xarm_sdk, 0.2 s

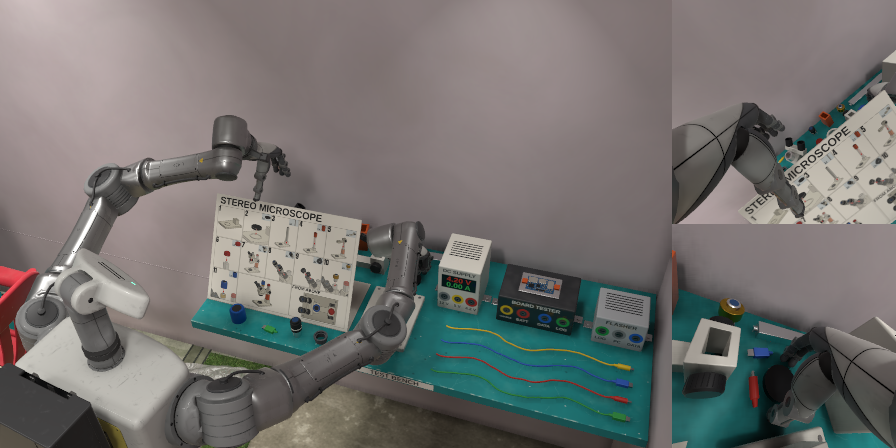R 857 -266 15, 0 -1 -100, 93 -37 0, 73, tips 11 7 134, 26 95 136, 6 96 135, -11 44 71. L 697 48 350, 0 0 -100, -100 0 0, 104, tips 9 10 133, 25 -112 135, 7 -113 135, -11 -113 131. Base. Camera -465 -843 1362, 67 41 -62, 48 -88 -7
right.set_servo_cartesian([856.6, -265.9, 15.3, 179.8, 0.4, 68.0])
right.set_gripper_position(597)
right.move_thumb(11.3, 6.5, 134.2)
right.move_index(25.6, 95.3, 135.6)
right.move_middle(6.4, 95.7, 135.0)
right.move_ring(-11.0, 43.8, 71.3)
left.set_servo_cartesian([696.5, 47.7, 350.0, 179.9, 0.1, -89.9])
left.set_gripper_position(850)
left.move_thumb(8.8, 9.9, 133.1)
left.move_index(24.9, -112.5, 134.8)
left.move_middle(6.5, -112.5, 135.3)
left.move_ring(-11.4, -113.2, 131.3)
base.move(0.0, 0.0, 0.0)

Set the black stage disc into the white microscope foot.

right.set_servo_cartesian([856.1, -265.5, 12.9, 180.1, 0.4, 68.0])
right.set_gripper_position(398)
right.move_thumb(12.4, 24.3, 133.2)
right.move_index(24.6, 86.6, 135.6)
right.move_middle(6.4, 86.3, 134.0)
right.move_ring(-11.0, 43.8, 68.4)
left.set_servo_cartesian([697.0, 47.6, 349.9, 180.0, 0.1, -89.9])
base.move(0.0, 0.1, 0.0)
